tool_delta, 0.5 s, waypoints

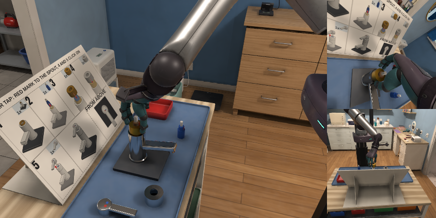R -77 476 629, 0 100 -1, -65 0 76, 47, tips 14 15 124, 24 77 126, 7 77 125, -10 40 66, -21 39 60. Base. Camera 614, 0 56 83, 100 0 0

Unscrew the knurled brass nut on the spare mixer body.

R500497500499500645499t501502500i500500500m500500500r500500499l500500500 B500500500
